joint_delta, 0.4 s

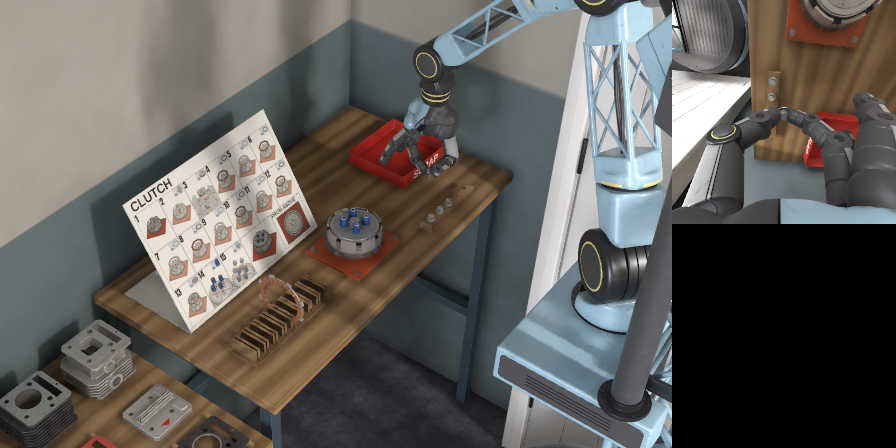R joints 40 21 28 118 -14 44 -9, 589 -155 150, 0 0 -100, 100 8 0, 7, tips 0 -16 175, 30 98 175, 0 14 177, -30 94 176. Torso joints 487. Base. Camera -359 1367 1486, 48 -60 -65, -78 -63 1

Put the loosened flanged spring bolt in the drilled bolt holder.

R424508371504551470886493t500508497i500500500m500488495r500500500 B500500500
